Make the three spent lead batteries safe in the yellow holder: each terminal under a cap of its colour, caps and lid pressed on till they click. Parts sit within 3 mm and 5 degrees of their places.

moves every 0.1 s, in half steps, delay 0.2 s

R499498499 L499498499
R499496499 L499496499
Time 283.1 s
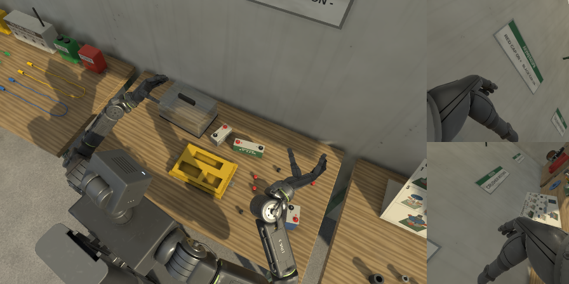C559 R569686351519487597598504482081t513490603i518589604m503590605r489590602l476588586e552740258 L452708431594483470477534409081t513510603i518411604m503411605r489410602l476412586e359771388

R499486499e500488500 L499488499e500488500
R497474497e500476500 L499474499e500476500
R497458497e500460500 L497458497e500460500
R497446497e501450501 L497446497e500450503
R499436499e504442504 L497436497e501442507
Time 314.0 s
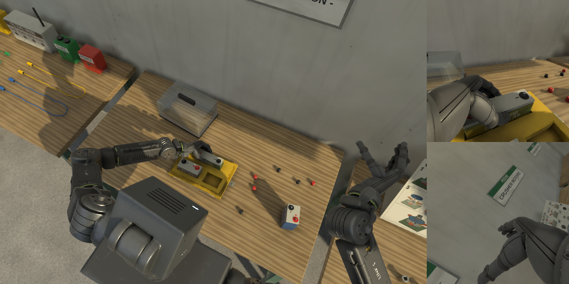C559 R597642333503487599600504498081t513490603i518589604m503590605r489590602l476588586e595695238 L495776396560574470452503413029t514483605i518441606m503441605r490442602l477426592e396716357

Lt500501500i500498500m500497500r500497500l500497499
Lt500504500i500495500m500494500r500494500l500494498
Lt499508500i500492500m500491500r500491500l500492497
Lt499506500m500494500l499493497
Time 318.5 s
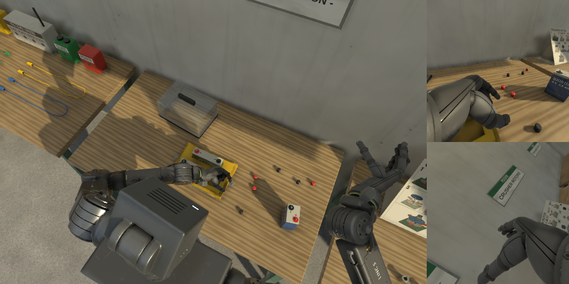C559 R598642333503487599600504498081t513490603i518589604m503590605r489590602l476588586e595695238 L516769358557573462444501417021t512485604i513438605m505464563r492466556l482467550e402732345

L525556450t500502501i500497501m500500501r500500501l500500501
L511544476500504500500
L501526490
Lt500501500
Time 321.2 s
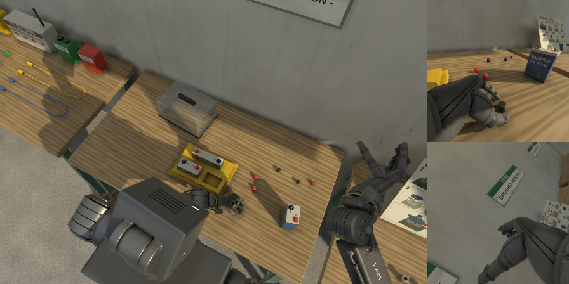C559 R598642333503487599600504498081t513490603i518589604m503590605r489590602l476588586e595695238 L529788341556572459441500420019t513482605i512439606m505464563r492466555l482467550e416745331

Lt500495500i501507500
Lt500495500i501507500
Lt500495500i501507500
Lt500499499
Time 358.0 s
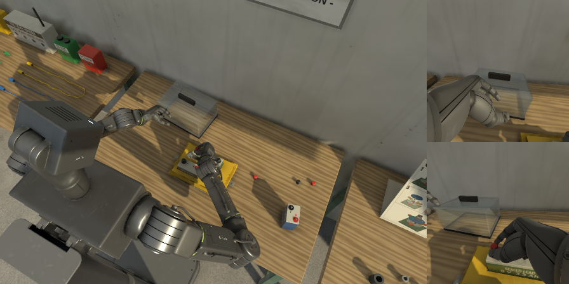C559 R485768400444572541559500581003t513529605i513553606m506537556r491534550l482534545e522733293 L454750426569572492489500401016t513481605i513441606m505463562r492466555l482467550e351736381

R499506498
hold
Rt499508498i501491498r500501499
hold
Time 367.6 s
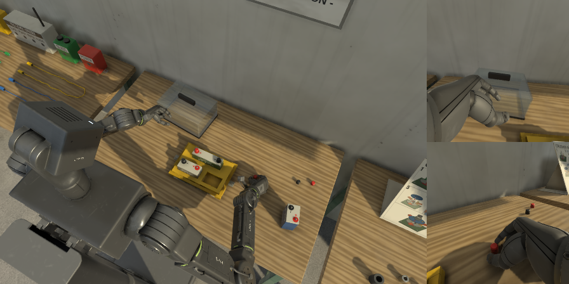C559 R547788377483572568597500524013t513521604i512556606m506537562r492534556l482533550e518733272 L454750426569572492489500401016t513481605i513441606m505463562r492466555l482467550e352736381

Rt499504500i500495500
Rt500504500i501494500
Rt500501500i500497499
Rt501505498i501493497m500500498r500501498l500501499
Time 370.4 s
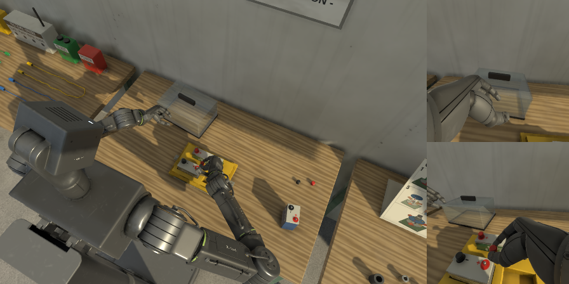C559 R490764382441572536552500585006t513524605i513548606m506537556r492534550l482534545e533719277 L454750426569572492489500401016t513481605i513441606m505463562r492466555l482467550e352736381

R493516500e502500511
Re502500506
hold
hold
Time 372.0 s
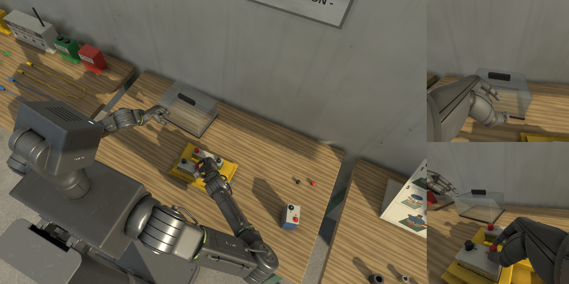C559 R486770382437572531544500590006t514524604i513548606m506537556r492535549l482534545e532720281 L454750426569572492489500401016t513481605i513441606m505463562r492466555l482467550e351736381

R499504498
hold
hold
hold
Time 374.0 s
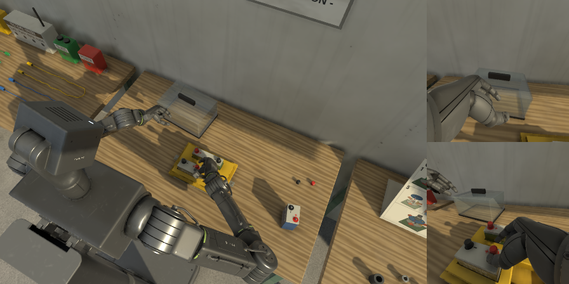C559 R486771383437572531544500590016t513519605i513559605m506536561r492533553l482534547e532721281 L454750426569572492489500401016t513481605i513441606m505463562r492466555l482467550e352736381

R491484482l500500501
R487490475
R486498471
R487502475
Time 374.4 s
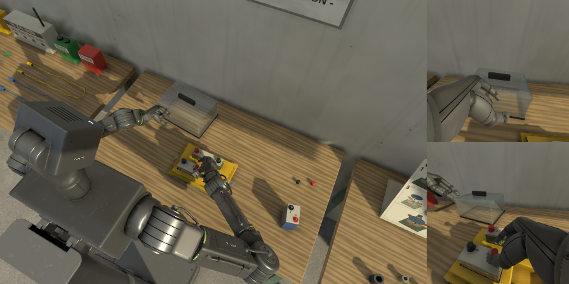C559 R485767381437572531544500590016t513520605i513559605m506536562r492534555l482533550e533719280 L454750426569572492489500401016t513481605i513441606m505463562r492466555l482467550e351736381

R491506482
R495508492
R498510497
R499512498
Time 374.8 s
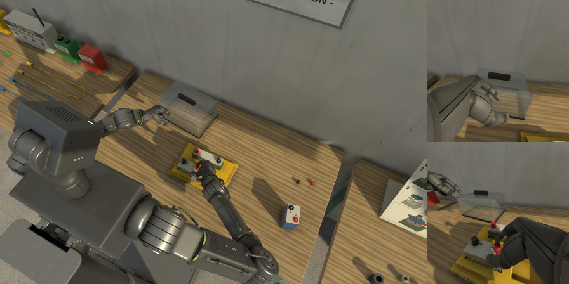C559 R484768378437572531544500590016t513520605i513559605m506536562r492534555l482533550e532719277 L454750426569572492489500401016t513481605i513441606m505463562r492466555l482467550e351736381

R499512498
R499512498
R499516498
R499518498
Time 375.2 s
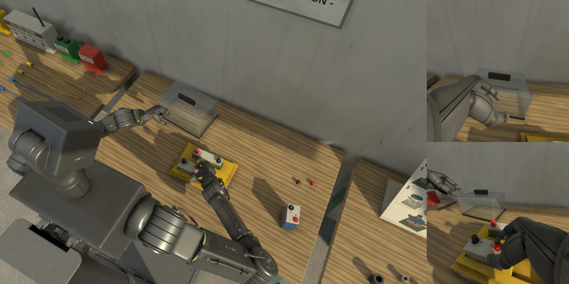C559 R483769377437571531544500590015t513520605i513558605m506536562r492534555l482533550e532720277 L454750426569572492489500401016t513481605i513441606m505463562r492466555l482467550e352736381

R499520498i498502501
R498522497i498503501
Ri497504501
Ri497504501
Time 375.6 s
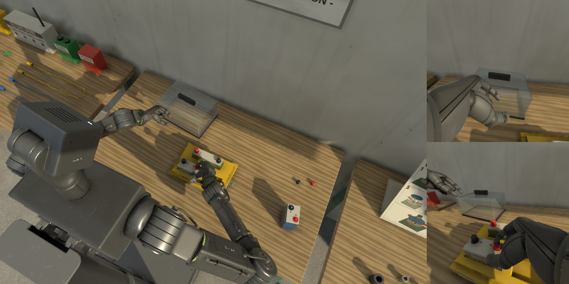C559 R484769378437571532544499590014t513520605i515556605m506536562r492534555l482533550e531721277 L454750426569572492489500401016t513481605i513441606m505463562r492466555l482467550e352736381

Ri496504501
hold
Ri495505501
hold
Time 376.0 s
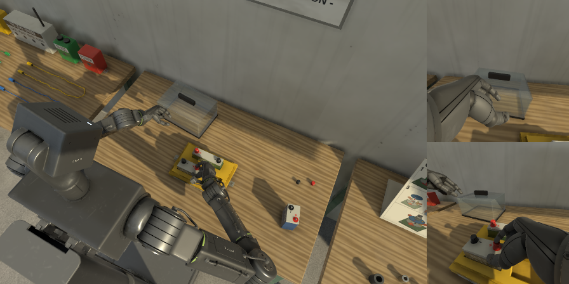C559 R484770377437571533544498590015t513519605i515557605m506536562r492534555l482533550e531721276 L454750426569572492489500401016t513481605i513441606m505463562r492466555l482467550e352736381

R496508498493502500500
R496484498i495506501
R513464487493510500500i494506501
R544452469497524499500e514460458
R576452449500536500500i500499500
R599464432502544499500i501496499
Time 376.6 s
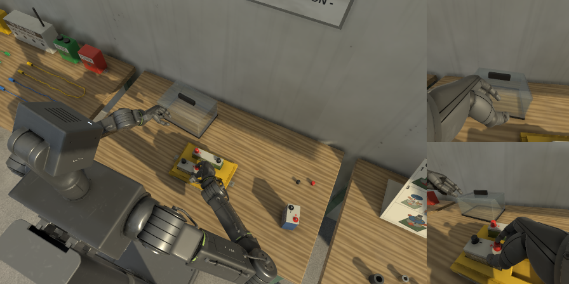C559 R484768377438572532546500589017t513519605i511562606m506536562r492533555l482533550e531720276 L454750426569572492489500401016t513481605i513441606m505463562r492466555l482467550e352736381

R612474426502548499500i501496499
R618482425502550499500
R621486425502550499500
R621488425503550498500
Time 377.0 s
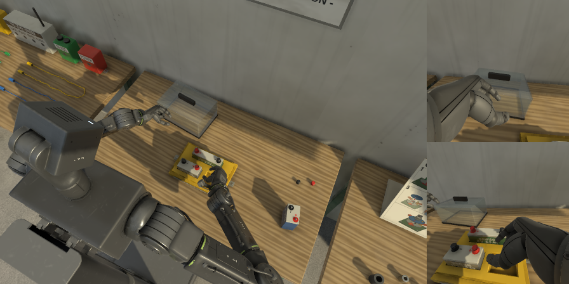C559 R499761368447572545564500577016t513520605i512560606m506536562r492533555l482533550e533710263 L454750426569572492489500401016t513481605i513441606m505463562r492466555l482467550e351736381

R621488425503552498500
R620488424503552498500
R621488422501552497500
R623488421501552497500e433506432
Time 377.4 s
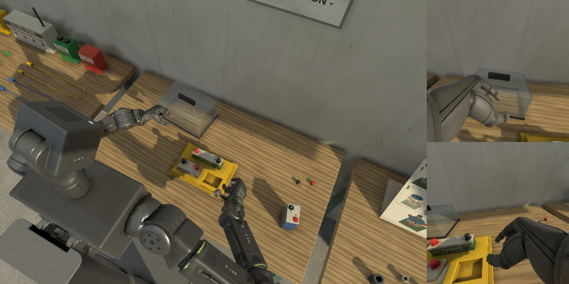C559 R519759357461571558583499556016t513520605i512560606m506536562r492533555l482533550e531699251 L454750426569572492489500401016t513481605i513441606m505463562r492466555l482467550e352736381

R624488423501552497500e421526436
R624488423501554497500e413546446
R624488423502554499500e420550461
R623490421502552499500e430552476
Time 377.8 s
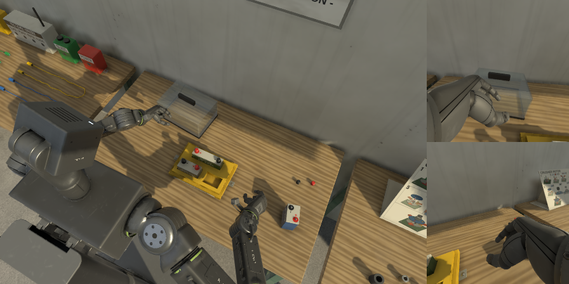C559 R539757346480571567595498531016t513520605i512560606m506536562r492533555l482533550e521698240 L454750426569572492489500401016t513481605i513441606m505463562r492466555l482467550e352736381

R618494425503550498500e449544487
R611498429502548499500
R593506441502542499500
R569514456501534497500
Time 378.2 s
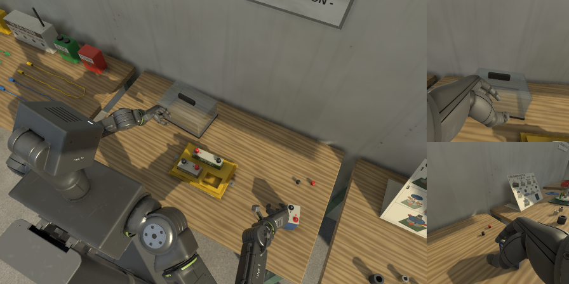C559 R560755334500570571600497503016t513520605i512560606m506536562r492533555l482533550e510705235 L454750426569572492489500401016t513481605i513441606m505463562r492466555l482467550e352736381

R542516473501524497500
R521512484
hold
R501500497
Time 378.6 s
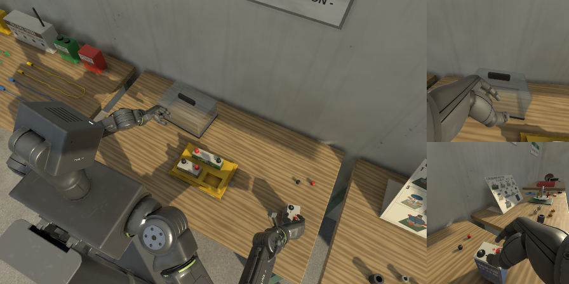C559 R573757326514570570599497483016t513520605i512560606m506536562r492533555l482533550e508711236 L454750426569572492489500401016t513481605i513441606m505463562r492466555l482467550e352736381

hold
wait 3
Rt500499500i500501500m500500501
Rt500493501i501508501m499501510r500499504l500500501
Rt500482501i502518501m498508527r499502523l501498512
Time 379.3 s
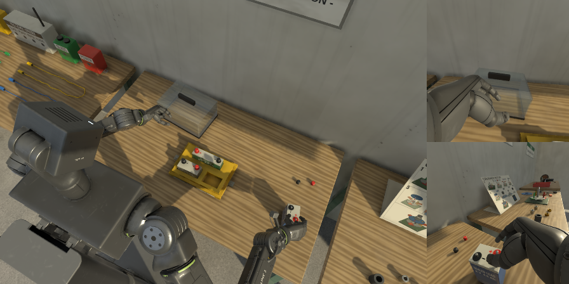C559 R575758325517570570598496480016t513520605i512560606m506536562r492533555l482533550e507712236 L454750426569572492489500401016t513481605i513441606m505463562r492466555l482467550e352736381

Rt500475499i504523499m497532539r498524543l499508532
Rt500477498i504518499m498550531r497548541l495535538
Ri503512498m500544514r499549522l493552523
Rm501521501l496542504
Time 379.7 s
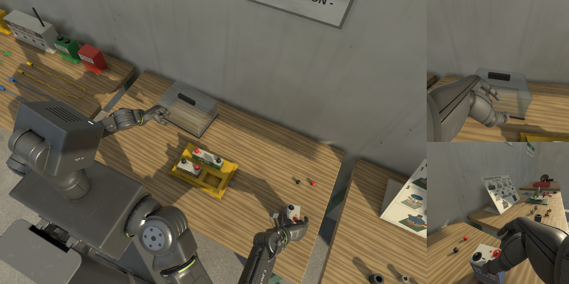C559 R575758325517570570598496480056t513499605i515581606m503555599r490544592l482534575e507712236 L454750426569572492489500401016t513481605i513441606m505463562r492466555l482467550e352736381

Rm501508499r500516498l499523494
Rl500509496
hold
hold
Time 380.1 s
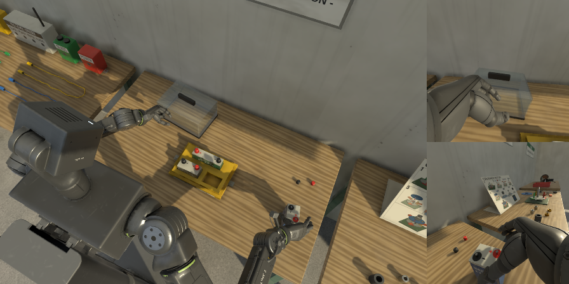C559 R575758325517570570598496480081t513490603i517589604m503588605r490587603l477585587e507712236 L454750426569572492489500401016t513481605i513441606m505463562r492466555l482467550e352736381

Rl500501500
R499506503t500510501i500496501m500495500r500495500l500497502
R500522512501498502500i500490501r500490500l500496502
R502538518t500508501i500494501m500495500r500496500l500496502
R502548522i500496500m500495500r500496500e508530528
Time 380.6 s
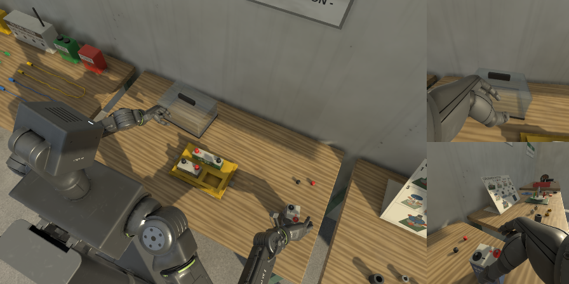C559 R575758326516570570598496480079t513495604i517586605m504587605r489587602l477585587e507712236 L454750426569572492489500401016t513481605i513441606m505463562r492466555l482467550e352736381

R502548522i501500500m500499500r500497500
R503544519t500506500i500498500m500499500l500498501
R501534516t499500500i500499500m500498500r500499500l500502499
Rt500499500m500497500l500498501
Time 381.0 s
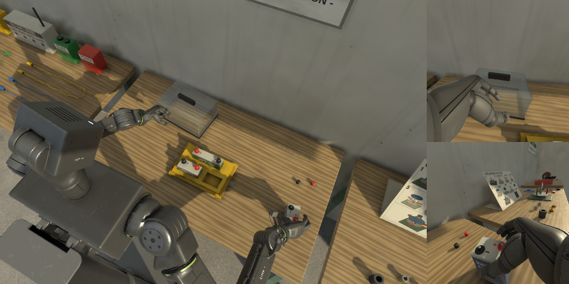C559 R576766329515570570598497481069t513500604i518580606m504582605r489580602l477582589e508717240 L454750426569572492489500401016t513481605i513441606m505463562r492466555l482467550e352736381

hold
Rl500498501
Rt500505500i500496500m500495500r500495500
Rt500511500i500491500m500490500r500490500l500495502
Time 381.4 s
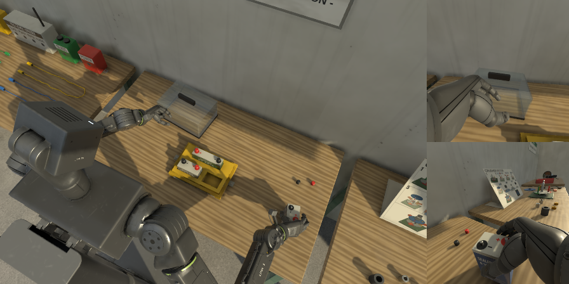C559 R576770331515570570598497481067t512500604i517579606m504580605r489580602l476581590e508720243 L454750426569572492489500401016t513481605i513441606m505463562r492466555l482467550e352736381

Rt500512500i500489500m500488500r500489500l500490502
Rt500511500i500489500m500488500r500488500l500489502
Rt500505500m500493500r500493500l500492500
Rt501511498m500498499r500497500l500496500
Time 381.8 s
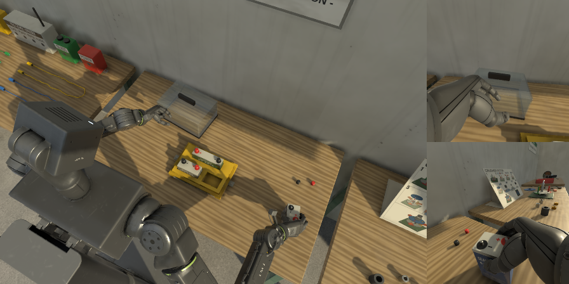C559 R576770331515570570598497481046t513511605i517569606m504569605r490569602l477572592e508720243 L454750426569572492489500401016t513481605i513441606m505463562r492466555l482467550e352736381

Rt502525494i500490498m500496498r500497499
Rt503536489i500484497m500493498r500495499
R499498498t502534490
Rt502535488i500480496m500488498l500496500
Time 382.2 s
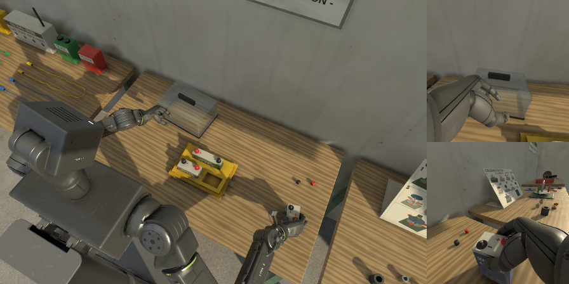C559 R576770331515570570598497481042t513513604i518567605m504567605r489566602l477567592e508720243 L454750426569572492489500401016t513481605i513441606m505463562r492466555l482467550e352736381

hold
Rl500499500
Rt502536488l501499500
hold
R499496498t501534489i499481496
R496480500500492500500
R489462505500482500500t501532490i500483497m500490498
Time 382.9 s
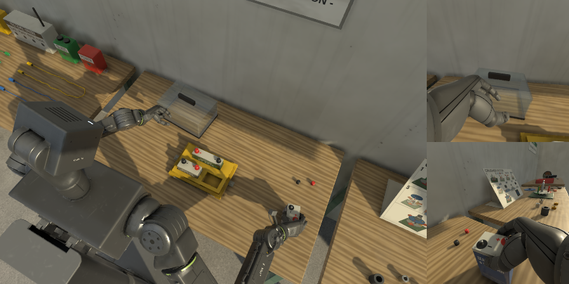C559 R576770331515570570598497481041t514513605i518567605m503566605r489566602l477565592e508720243 L454750426569572492489500401016t513481605i513441606m505463562r492466555l482467550e352736381

R464446518500470500500
R439440532500462500500t502531491m501490498
R415444542500456500500l500499500e533434481
R405454549502452499500e534440490
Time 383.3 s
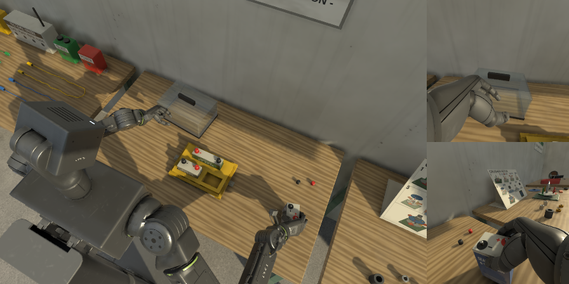C559 R575766332510570571599497489041t512513605i517567605m503567605r489566602l477565592e510715241 L455750426569572492489500401016t513481605i513441606m505463562r492466555l482467550e352736381

R400468552502450499500e535448499
R401478554502450499500e536458508
R400484555500452500500t502530491i500484497m500491498r501496499l499499500e539466516
R399486553501452502500e542470525
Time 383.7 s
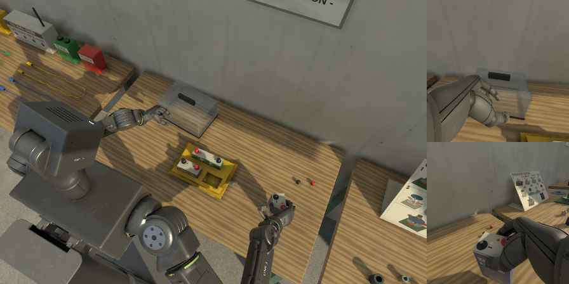C559 R560759339492570571599497514041t512513605i518567605m503567605r489566602l477566592e515706238 L454750426569572492489500401016t513481605i513441606m505463562r492466555l482467550e351736381

R397486554501450502500i500485497e548468531
R397488554501450502500e554468539
R398488556500450500500l500498500e557472549
R398488556500452500500e557476556
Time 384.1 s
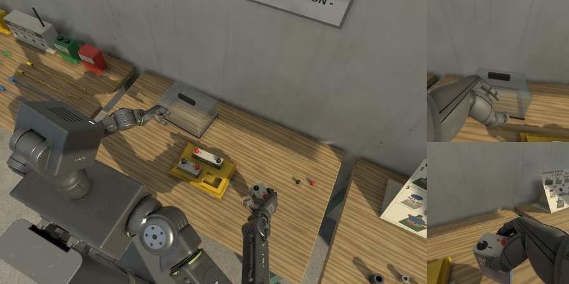C559 R544757348473570566592497540041t512513605i517567605m503567605r489566602l476566592e521701241 L455750426569572492489500401016t513481605i513441606m505463562r492466555l482467550e352736381

R399486557500450500500e559478567
R399486557502450499500e559478574
R398488556502450499500
R401492554502452499500
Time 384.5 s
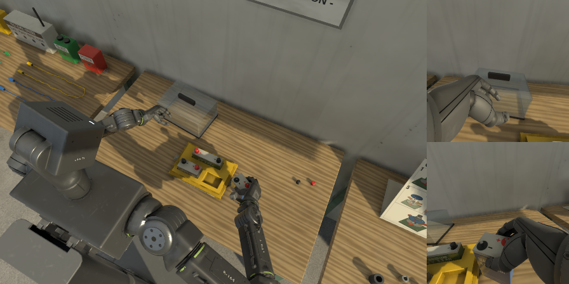C559 R527756358456570556577498564041t511513604i517567605m503567605r489566602l476566592e530697249 L455750426569572492489500401016t513481605i513441606m505463562r492466555l482467550e352736381

R408498549500454500500
R416502547500458500500
R435510536500466500500t504530491
R456516524500474500500
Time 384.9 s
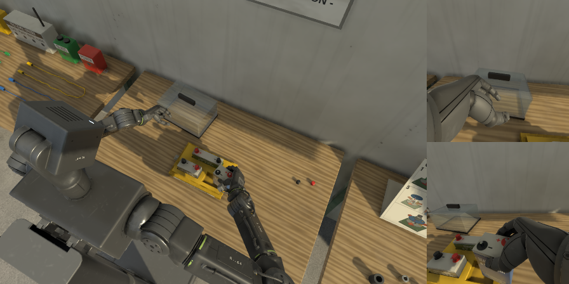C559 R510756366442569543557497582041t511513604i517567605m503567605r489566602l476566592e538697262 L454750426569572492489500401016t513481605i513441606m505463562r492466555l482467550e352736381

R477512512
R489506505502492499500
hold
hold
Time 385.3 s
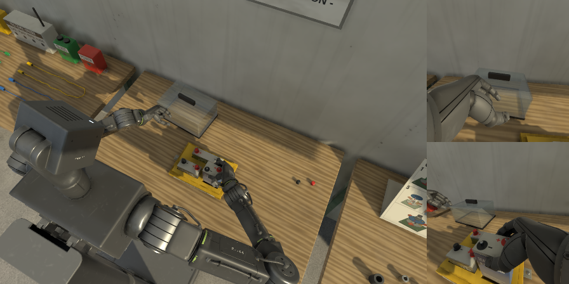C559 R501759371436569533543498590041t512513605i517567605m503567605r490566602l476565592e540700270 L454750426569572492489500401016t513481605i513441606m505463562r492466555l482467550e351736381

hold
hold
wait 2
R497496499497498499500
R497500502
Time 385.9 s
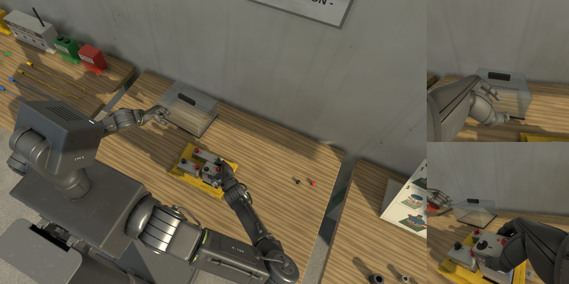C559 R501759372436569532542497591041t512513605i517567605m503567605r490566602l476565592e541700271 L454750426569572492489500401016t513481605i513441606m505463562r492466555l482467550e351736381

R498504501
R497506499
R498508497
R498508497
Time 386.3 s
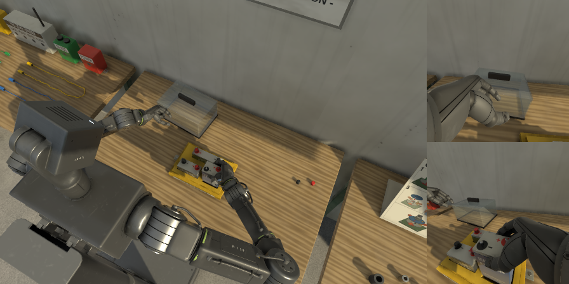C559 R501760372435570531541498591041t512513605i517567605m503567605r490566602l476565592e541700272 L454750426569572492489500401016t513481605i513441606m505463562r492466555l482467550e351736381

R498508497
R496508498t504531491i499484497m501490497
R497508499
R497508499
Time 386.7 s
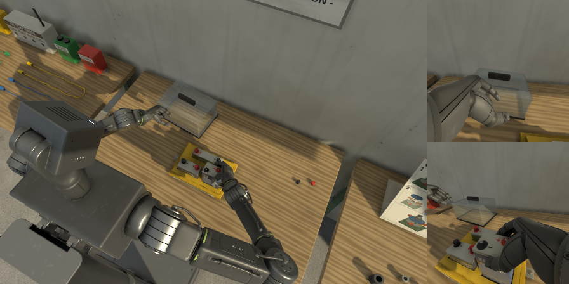C559 R501762372435570531541498591041t512513605i517567605m503567605r490566602l476565592e541701272 L454750426569572492489500401016t513481605i513441606m505463562r492466555l482467550e351736381

R499508498
R498508497
R498508497
R498508497
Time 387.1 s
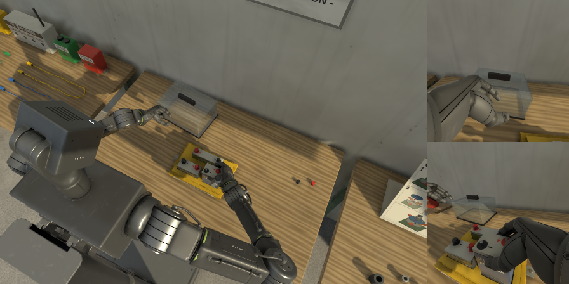C559 R501764372435570531541498591041t513513605i516567605m503566605r490566602l476565592e540703273 L454750426569572492489500401016t513481605i513441606m505463562r492466555l482467550e351736381

R499508498t503532490r500497500l501498500
R499506498
hold
hold
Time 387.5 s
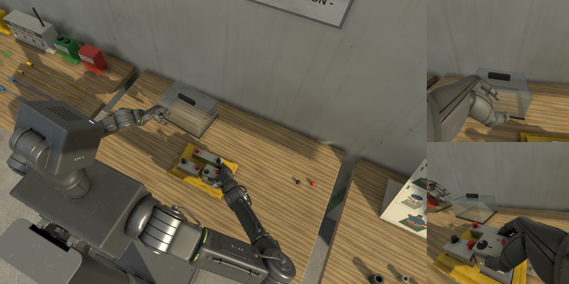C559 R501766372435570531541498591041t513513605i516567605m503566605r489566602l476565592e540704273 L454750426569572492489500401016t513481605i513441606m505463562r492466555l482467550e351736381

hold
R499502498t501526493i501487498m501492498l500499500
R497506499t500510499i500495500m500497500r500499500
Rt500499500i500501500m500501500r500501500l500501500
R497506499r500502500l500502500
